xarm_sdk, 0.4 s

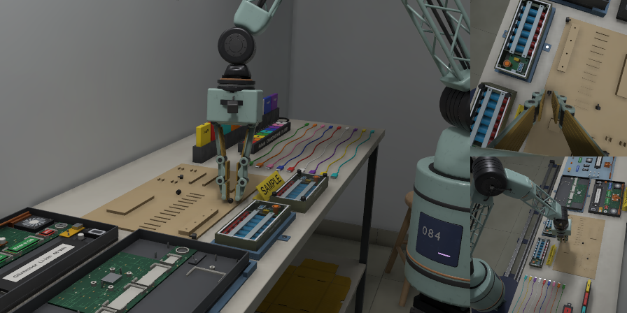R 618 -272 856, 11 10 -99, 62 -79 -2, 19. Base. Camera 1403 696 1299, -61 -74 -28, -78 63 2
arm.set_servo_cartesian([617.5, -272.0, 855.7, -179.0, -8.5, 37.8])
arm.set_gripper_position(90)
base.move(0.0, 0.0, 0.0)

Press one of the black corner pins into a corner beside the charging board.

arm.set_servo_cartesian([627.1, -269.3, 866.9, -166.9, 11.9, 42.2])
